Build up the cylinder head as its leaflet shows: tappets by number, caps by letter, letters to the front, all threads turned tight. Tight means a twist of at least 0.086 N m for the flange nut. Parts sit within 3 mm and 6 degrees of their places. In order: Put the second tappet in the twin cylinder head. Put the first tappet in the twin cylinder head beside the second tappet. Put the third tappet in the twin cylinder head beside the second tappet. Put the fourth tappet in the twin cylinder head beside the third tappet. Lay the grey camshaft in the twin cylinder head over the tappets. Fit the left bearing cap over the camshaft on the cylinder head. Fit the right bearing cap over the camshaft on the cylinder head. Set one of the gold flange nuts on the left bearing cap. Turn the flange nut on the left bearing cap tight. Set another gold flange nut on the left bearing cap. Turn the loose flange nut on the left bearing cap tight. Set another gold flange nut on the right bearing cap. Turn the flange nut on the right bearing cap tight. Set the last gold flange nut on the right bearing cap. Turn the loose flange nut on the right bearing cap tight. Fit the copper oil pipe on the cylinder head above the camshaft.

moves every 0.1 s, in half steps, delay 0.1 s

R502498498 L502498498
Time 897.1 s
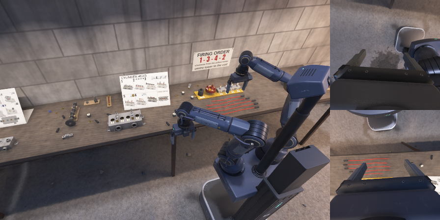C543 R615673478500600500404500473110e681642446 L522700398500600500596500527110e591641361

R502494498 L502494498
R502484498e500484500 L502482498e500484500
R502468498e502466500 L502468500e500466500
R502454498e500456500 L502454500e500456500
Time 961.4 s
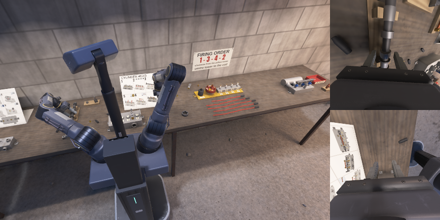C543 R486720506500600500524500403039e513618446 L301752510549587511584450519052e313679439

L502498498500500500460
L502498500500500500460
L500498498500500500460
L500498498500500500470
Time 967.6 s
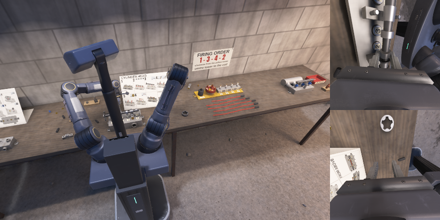C543 R511720512500600500524500403039e516619445 L408731486512584447519446418030e346658466

L500504498
L498504498498500500500
L498502500
L500502500
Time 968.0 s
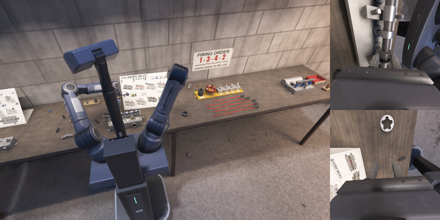C543 R511720512500600500524500403039e516619445 L408734486512584446519445419030e346660466

L500504498
L498504498
L498504498
L500504500
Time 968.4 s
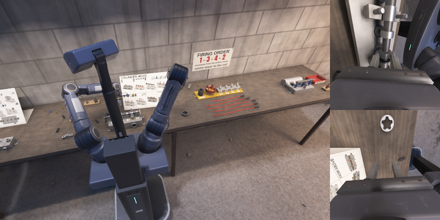C543 R511720512500600500524500403039e516619445 L408736486512584446519445419030e346661467

L500504500
L500502500
L498502498
hold
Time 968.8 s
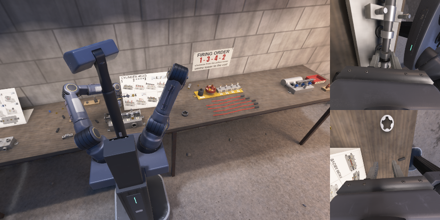C543 R511720512500600500524500403039e516619445 L408737486512583446519445419030e347662468

L498494500
hold
hold
hold
L500494498
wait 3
L501502494502500500515
L501504494
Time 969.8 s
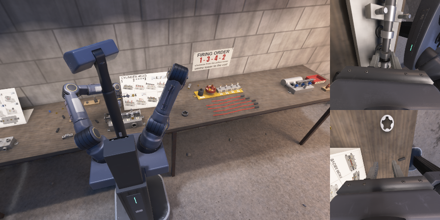C543 R510720512500600500524500403039e516619445 L408737486512584446519445419030e347662467

hold
L501504494498500500500
L498504496
hold
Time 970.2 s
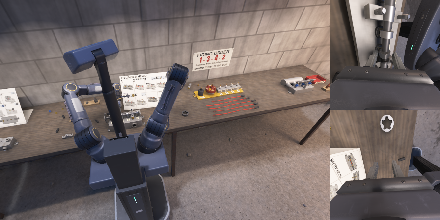C543 R511720512500600500524500403039e516619446 L408737486512584447519446418044e346661467

hold
L498496502
L495484509
L494468515
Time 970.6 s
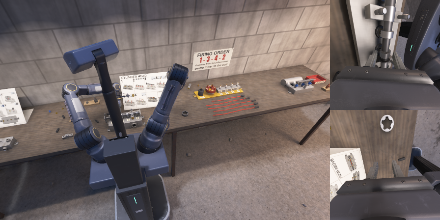C543 R511720512500600500524500403039e516619446 L408737486512584447519445418045e347661467

L496456518
L497444510
L496430504
L487430494502500500500
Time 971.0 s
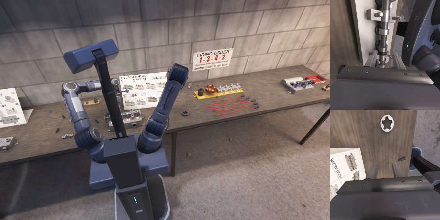C543 R511720512500600500524500403039e516619445 L407726490512584447519445419045e348658466

L471440487504500500495
L450464478508498501500e465470456
L431488474512496503500e450474444
L411504467514496504500
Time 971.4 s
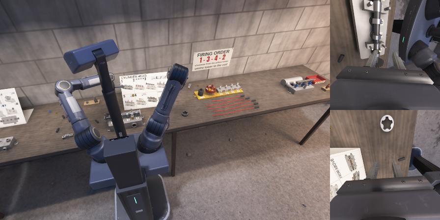C543 R511720512500600500524500403039e516619446 L397716486512587452521451416040e341649456

L394510459518496504500
L386514457519496506500
L385514454519496506500
L384516456517496506500e468470398
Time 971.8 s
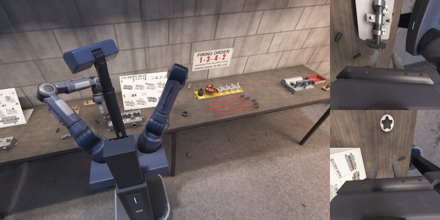C543 R510720512500600500524500403039e516619446 L377719479510592463525462411040e332642440

L386518459517496506500e477474401
L386522459517496506500e491474404
L388522457517496506500e500474409
L384524456519496506500
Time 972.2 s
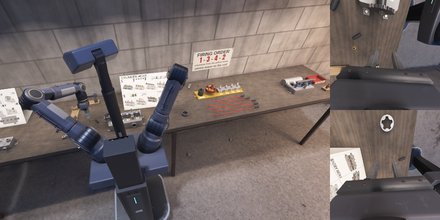C543 R510720512500600500524500403039e516619446 L352723471508597476529474408040e327636418

L386524459519496506500
L386524457517494508500
L386524457517494508500
L396528462517496508500
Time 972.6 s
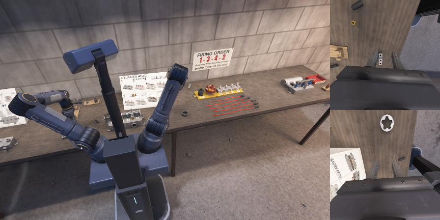C543 R510720512500600500524500403039e516619446 L328729462504599489533488406040e329631402

L407534465515496506500e490510465
L433546474511498505500e475524477
L456562483508498503500
L477560491
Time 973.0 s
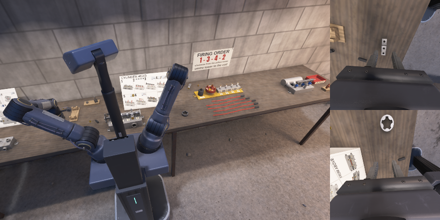C543 R510720512500600500524500403039e516619446 L310737456500600499535499406040e328633395

L491546495502500502500
L500524498
hold
hold
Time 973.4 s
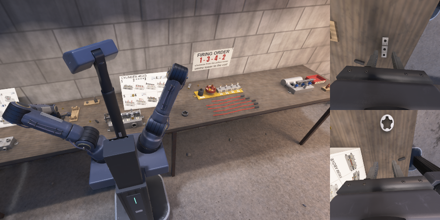C543 R510720512500600500524500403039e516619446 L308746455500600500536500407040e322638395

hold
L502510500
L502524502
L502534502
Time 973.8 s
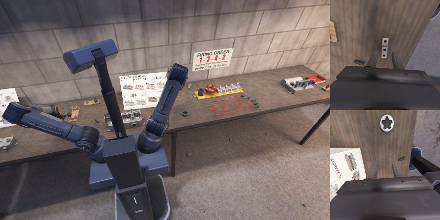C543 R510720512500600500524500403039e516619446 L308748455500600500536500407040e322639396

L502536500500498500500
L502530498
L502524498
L502512498
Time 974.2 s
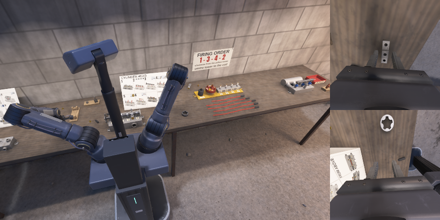C543 R510720512500600500524500403039e516619446 L308755456500600500536500407040e318643398

hold
L500498498
L500498498500500500460
hold
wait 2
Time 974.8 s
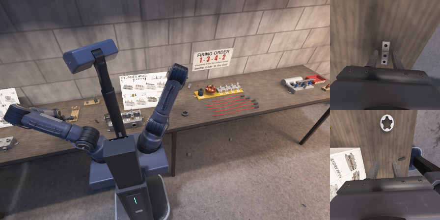C543 R510720512500600500524500403039e516619446 L308756456500600500536500407040e317644399

hold
hold
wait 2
L500496498
L500484498
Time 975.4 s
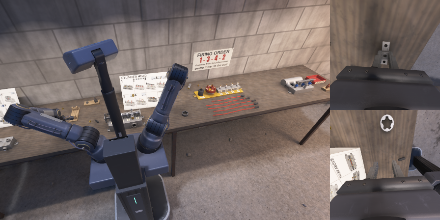C543 R510720512500600500524500403039e516619446 L308756456500600500536500407019e317644399

L502470500
L502464500
L502466498
L500476498
